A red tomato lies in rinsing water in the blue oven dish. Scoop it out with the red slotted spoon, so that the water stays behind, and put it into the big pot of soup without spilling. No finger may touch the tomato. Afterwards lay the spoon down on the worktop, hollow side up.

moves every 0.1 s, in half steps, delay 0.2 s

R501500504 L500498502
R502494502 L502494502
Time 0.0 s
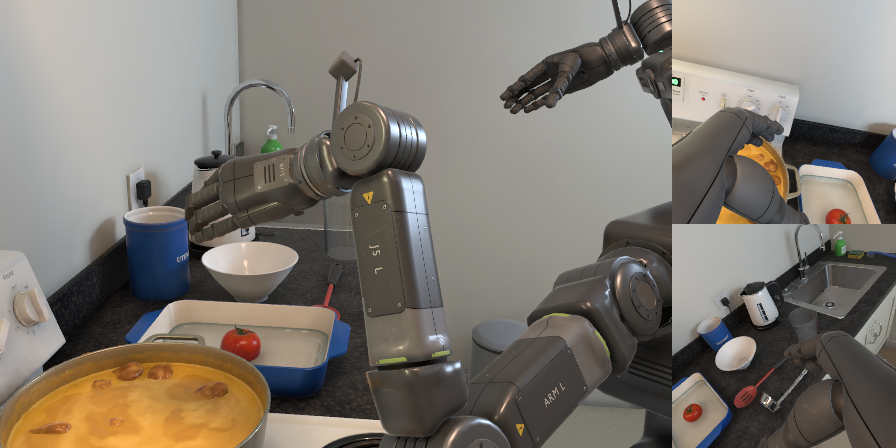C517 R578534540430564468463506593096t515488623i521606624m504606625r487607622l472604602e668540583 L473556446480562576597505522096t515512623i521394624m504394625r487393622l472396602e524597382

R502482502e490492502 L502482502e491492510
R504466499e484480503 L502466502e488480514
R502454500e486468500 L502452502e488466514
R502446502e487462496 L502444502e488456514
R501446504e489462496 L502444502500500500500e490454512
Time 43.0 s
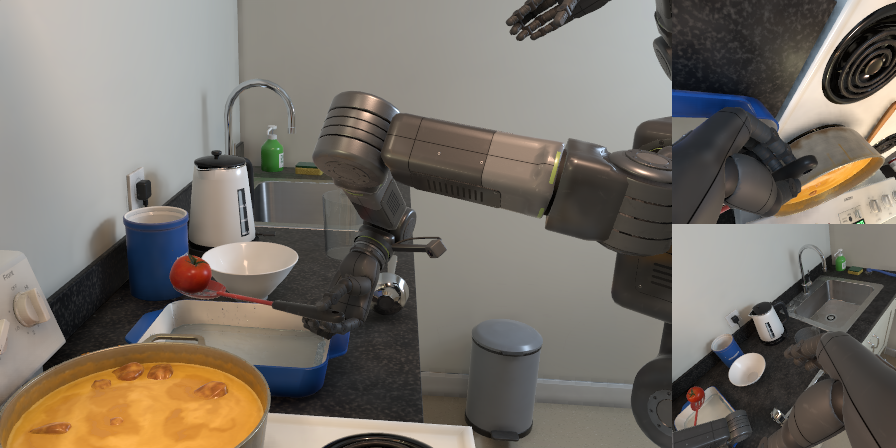C517 R578503541430564468463507593096t515488623i521606624m504606625r487607622l472604602e662514583 L496605479444492417504400507009t515467624i522444625m503442626r487440621l472445609e506538463

L509470494504466507500
L507470494504466507500e500486494
L507472494503466505500e502484501
L507474496503466503500e504480499
L507478496501466504500e504482501
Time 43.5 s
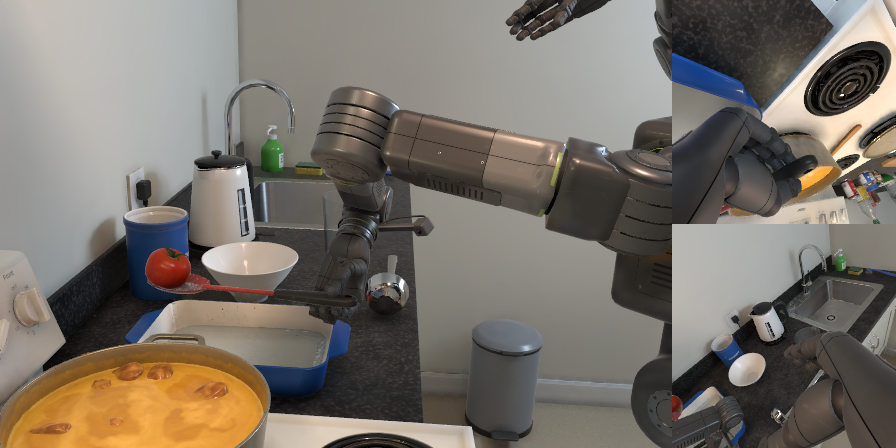C517 R578503541430564468463507593096t515488623i521606624m504606625r487607622l472604602e662514583 L499598476471493405506400506009t516467624i522444625m504442626r488440621l472444609e505536461

L507482496501466502500e503488503
L505484497502466499500e502488499
L503488495501466498500l501503500e501490498
L500488494499466498500e502492499
L494486493500466500500e501492496
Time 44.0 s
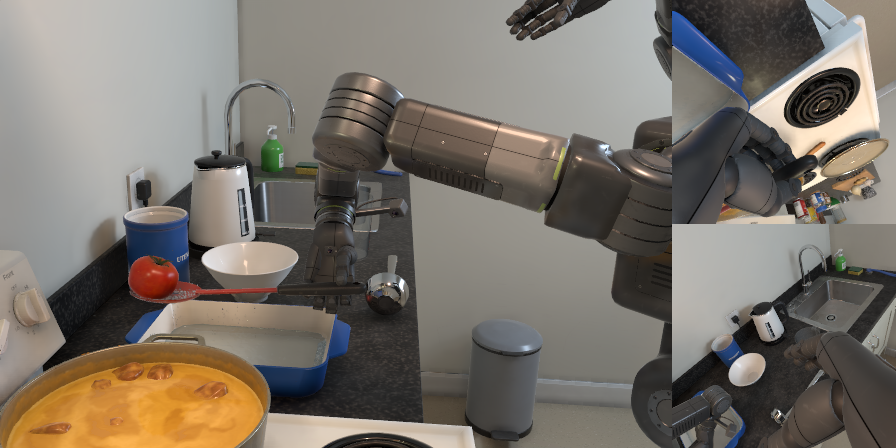C517 R578503541430564468463507593096t515488623i521606624m504606625r487607622l472604602e662514583 L501593475501494400503400506009t516467624i522444625m504442626r488440621l472444609e506532460

L490486492502466499500e501490496
L483488490502468499500e499494498
L480488487499468498500e501494498
L479490485503472495500e499498496
L481492484507478494500e497498490
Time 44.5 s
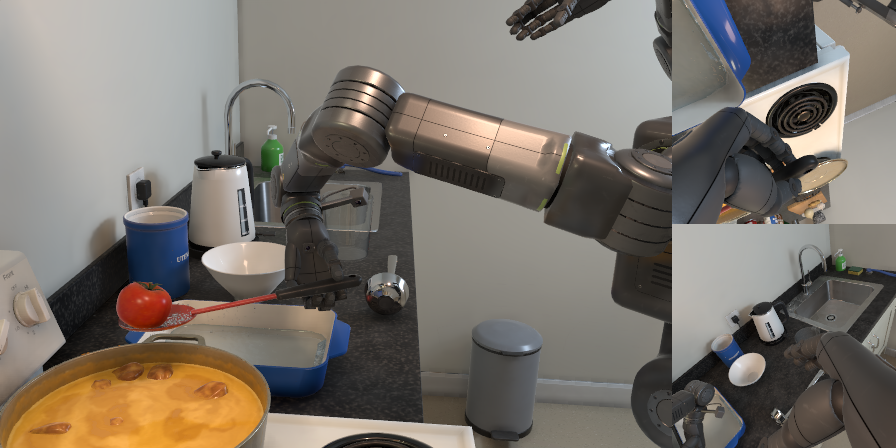C517 R578503541430564468463506593096t515488623i521606624m504606625r487607622l472604602e662514583 L499591474530494405497400506009t516467624i522444625m504442626r488440621l472445610e506530459

L485494483511486493500e493502481
L490494484512494491500e492504479
L492498484514498490500e492506477
L492498484514498490500e491510473
L490496484516496492500l502502499
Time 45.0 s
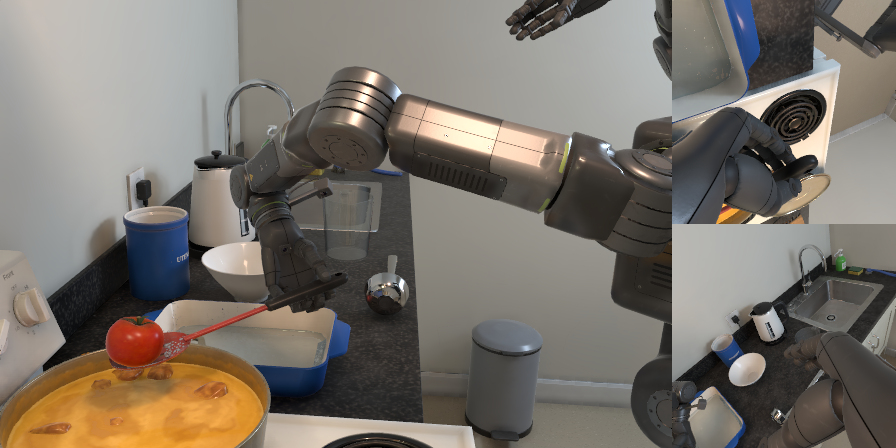C517 R578503540430564468463507593096t515488623i521606624m504606625r487607622l472604602e662514583 L495590470543498410488401496009t516467624i522444625m504442626r488440621l472445610e505530455

L489494482517496493500
L490484486520492499500e494500454
L492474492526488504500e493498444
L492468494529486507500
L492466492527486507500
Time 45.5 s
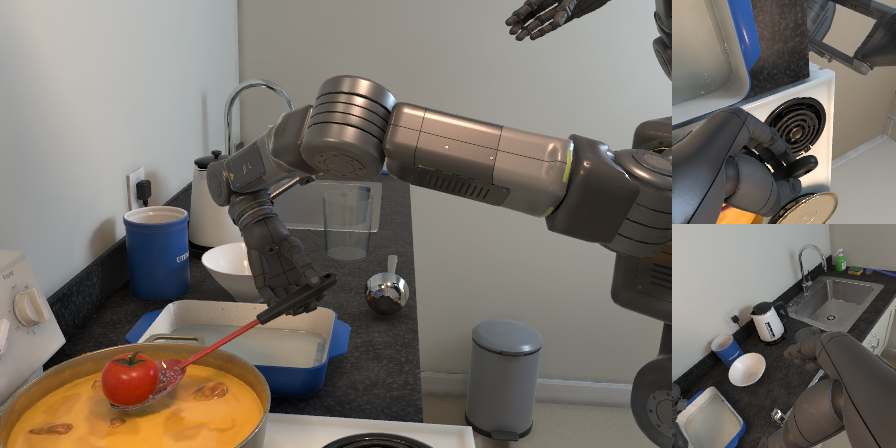C517 R578503541430564468463507593096t515488623i521606624m504606625r487607622l472604602e662515583 L492589466548510413482404479009t516467624i522444625m504442626r488440621l473445609e503532446

L494466491526486505500
L494468491526486505500
L493468487529486507500
L492468486529486507500
L494470485526486505500
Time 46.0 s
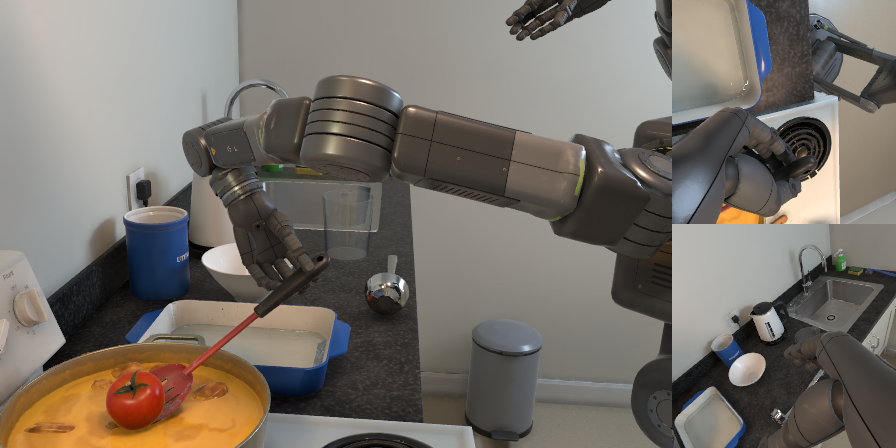C517 R578503540430564468463506593096t515488623i521606624m504606625r487607622l472604602e662515583 L490583465557531423488411456010t515467624i522444625m504441626r488440622l474446609e503530431

L496470486524486506500e509514442
L503472495520486507500
L507474504514488507500
L510476514507492504500
L511480518503492503500
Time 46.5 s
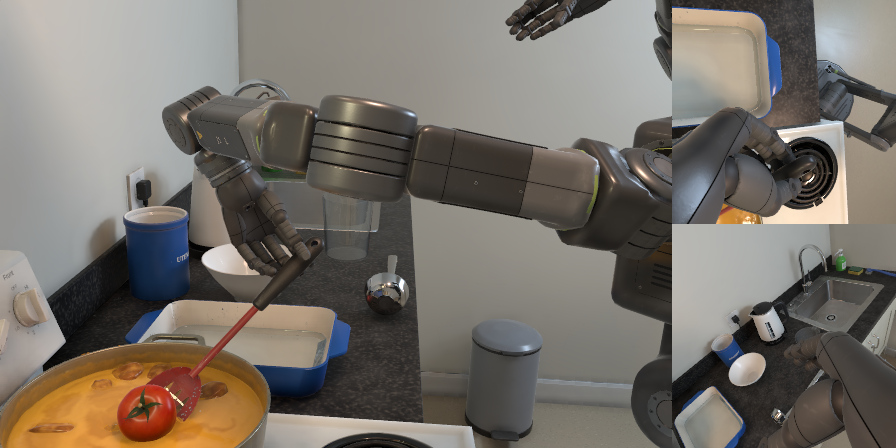C517 R578503540430564468463506593096t515488623i521606624m504606625r487607622l472604602e662515583 L489577463564551442500425434010t515467624i522444625m504441626r488440622l474447609e505532416

L511478518503492505500
L512474515502492506500
L512468513500494506500t509467485m500512493r501507497l499500500
L511466511496496507500
L509468510496496507500
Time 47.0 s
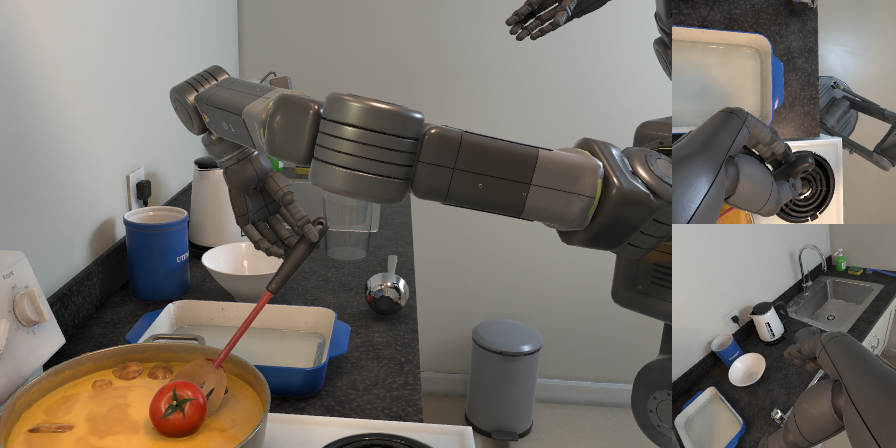C517 R578503541430564468463507593096t515488623i521606624m504606625r487607622l472604602e662515583 L491572467566555449507428431010t516467624i522444625m504441626r488440622l474447609e506531413

L506474509495496505500
L505484505
hold
L502496499
L502496499
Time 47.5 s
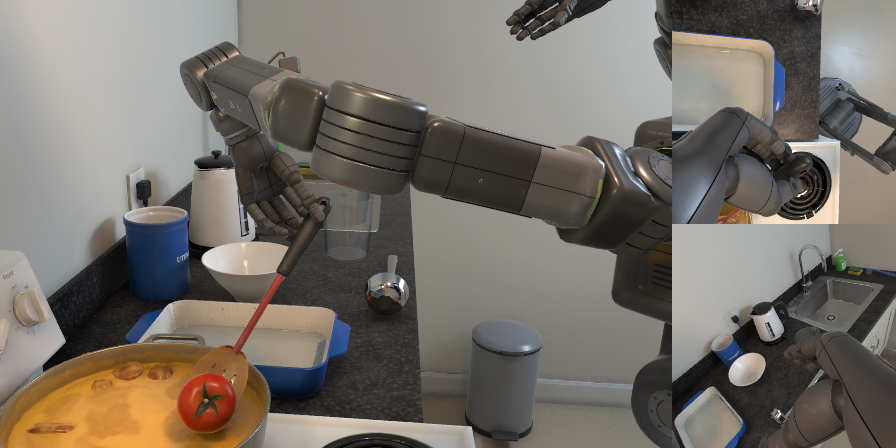C517 R578503541430564468463507593096t515488623i521606624m504606625r487607622l472604602e662515583 L492566469565557450511427432009t517467624i522444625m503441626r488441621l473447609e507528414

Lt503470486i498519492r500501500
hold
Lt500472487i498520491
hold
hold
